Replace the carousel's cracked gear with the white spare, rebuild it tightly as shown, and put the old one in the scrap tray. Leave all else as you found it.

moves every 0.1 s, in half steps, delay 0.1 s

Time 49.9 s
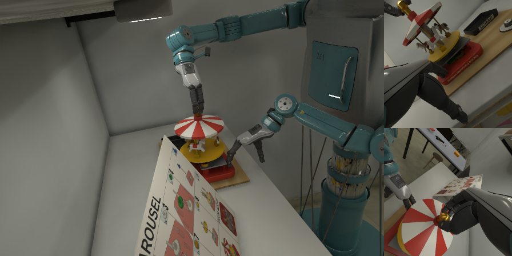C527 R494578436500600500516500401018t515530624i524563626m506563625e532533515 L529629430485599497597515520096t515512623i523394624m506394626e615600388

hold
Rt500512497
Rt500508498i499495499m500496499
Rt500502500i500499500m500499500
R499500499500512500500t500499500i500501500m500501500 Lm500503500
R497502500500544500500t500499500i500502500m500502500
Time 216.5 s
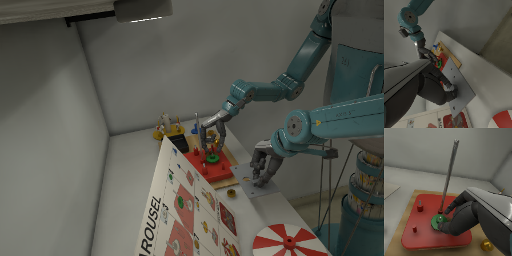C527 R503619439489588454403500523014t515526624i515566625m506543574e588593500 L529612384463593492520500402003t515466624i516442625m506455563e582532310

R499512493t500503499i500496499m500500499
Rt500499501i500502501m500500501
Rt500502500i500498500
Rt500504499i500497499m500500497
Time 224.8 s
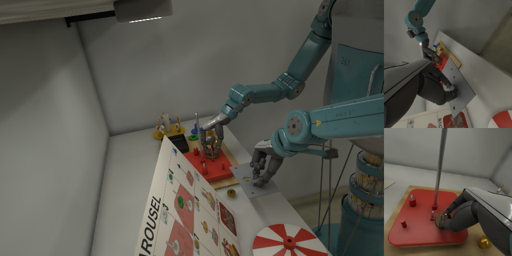C527 R502624444489588454403500523004t515533624i516560625m506544574e590593504 L529612384463593492520500402003t515466624i516441625m506455563e582532310

Rt501510497i502490497
Rm500500497
R500492500m500500497
R500482500m500500497
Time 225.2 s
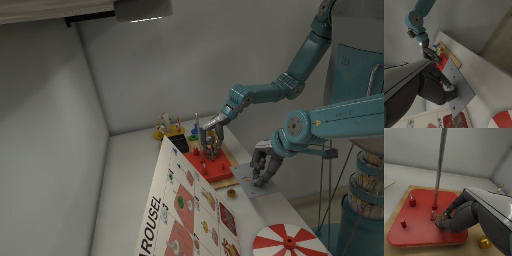C527 R502624445489588454403500523002t515534624i516559625m506544571e590593504 L529612384463593492520500402003t515466624i516441625m506455563e582532310

R500468500m500500497
R500458500
R499452501m500500497
R494450506
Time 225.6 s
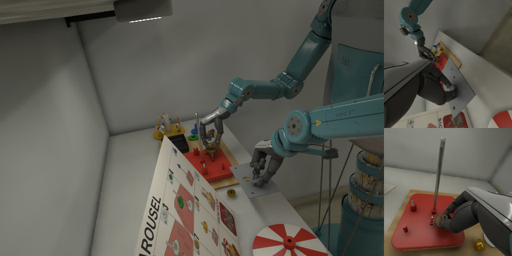C527 R502617445489588454403500523002t515534624i516559625m506544568e589593505 L529612384463593492520500402003t515466624i516441625m506455563e582532310

R478452520m500500497
R454460542
R434476562m500501497
R426496570
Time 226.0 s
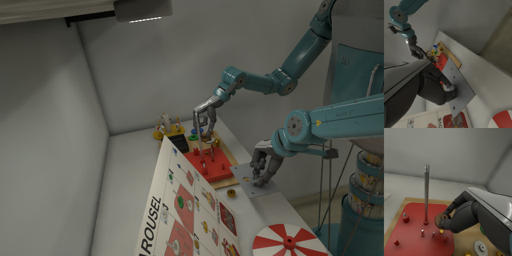C527 R497608449489588454403500523002t515534624i516559625m506544565e583589507 L529612384463593492520500402003t515466624i516441625m506455563e582532310

R426514570
R427526569
R427534566
R427538569501500501500
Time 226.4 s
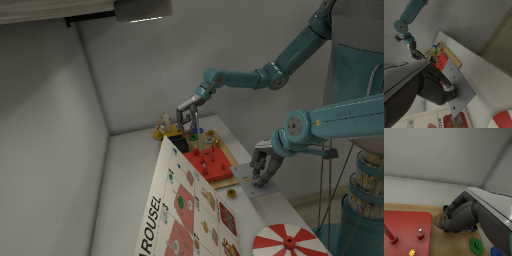C527 R482610464490588454403500523003t515534624i516559625m506545563e576583510 L529612384463593492520500402003t515466624i516441625m506455563e582532310

R433538563
R445536553
R464532534
R482528516
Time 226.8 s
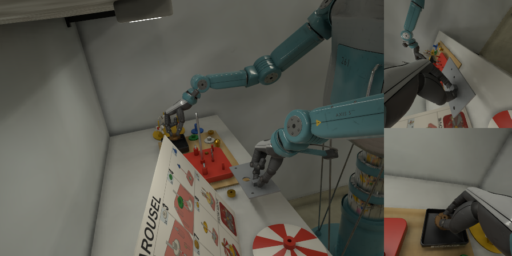C527 R468618477490588454403500523003t515534624i516559625m506545563e568576509 L529612384463593492520500402003t515466624i516441625m506455563e582532310

R496518504
R500508500
hold
hold
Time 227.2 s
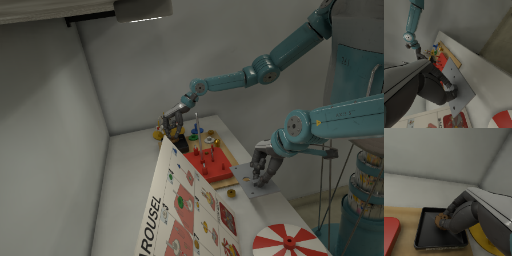C527 R466622479489588454403500523003t515534624i516559625m506545563e566575507 L529612384463593492520500402003t515466624i516441625m506455563e582532310

R500500500
R500506497
R501518493
R504526490
R504530490t502509498i501491497 Lt502493498i501506498
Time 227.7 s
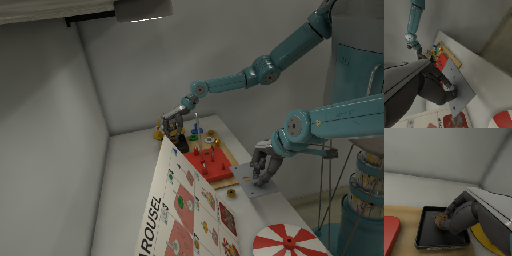C527 R466624478489588454403500523003t515534624i516559625m506545563e566575506 L529612384463593492520500402003t515466624i516441625m506455563e582532310

R503526491
R501520496
R500514500
hold
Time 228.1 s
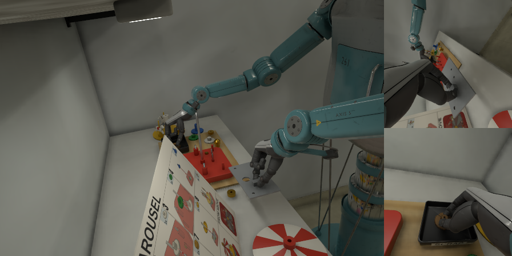C527 R466630477489588454403500523003t516534624i516559625m506545563e566576504 L529612384463593492520500402003t516466624i516441625m506455563e582532310

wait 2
Rt500504499i500495499
Rt499500500i500500501
Rt500499500i500501500
Rt500498500i500502500
Rt500498500i500502499
Rt500497500i500503500
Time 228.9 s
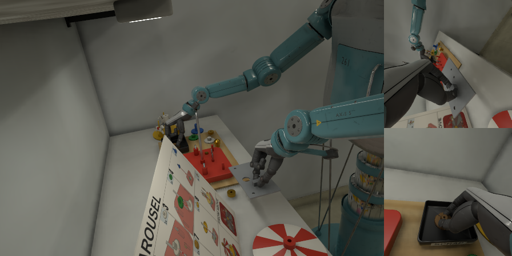C527 R466630477489588454403500523005t516532624i516560626m506545563e566576504 L529612384463593492520500402003t516466624i516441625m506455563e582532310

Rt499494500i499506500m500499504
Rt498493500
Rt498493500m500499508
Ri499503500
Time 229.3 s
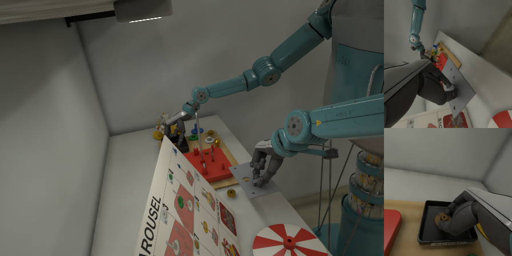C527 R466630477489588454403500523010t516529624i516564625m506544565e566576504 L529612384463593492520500402003t516466624i516441625m506455563e582532310

R500494503t498496500i499503500
R503480511t499500500m500500502
R507462518t500502500i500501500m500500502
R514452525i500499500m500500502
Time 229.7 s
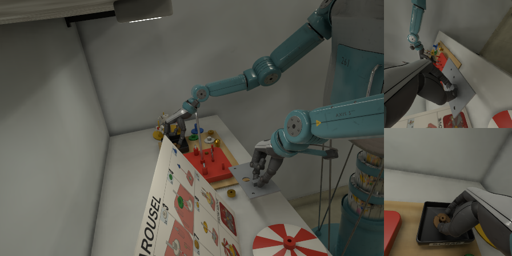C527 R467627478489588455403500523016t515525624i515568625m507543571e567576505 L529613384463593492520500402003t516466624i516441625m506455563e582532310

R537450525i500498500m500500502e536512558
R568454525t500501500i500498500
R592470523
R601484523
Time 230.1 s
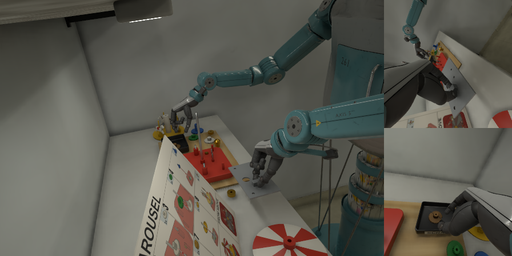C527 R477617483488589455403499523013t515527624i515567625m507543573e575579516 L529613384463593492520500402003t516466624i516441625m506455563e582532310

R599504521
R592522520
R577528516
R554522511
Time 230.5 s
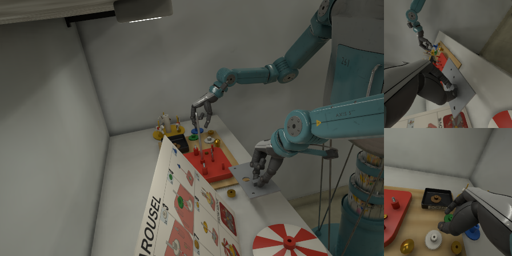C527 R497619488488588455403499523013t515527624i515566625m507543574e593584529 L529612384463593492520500402003t516466624i516441625m506455563e582532310

R530512507
R513506504
hold
hold
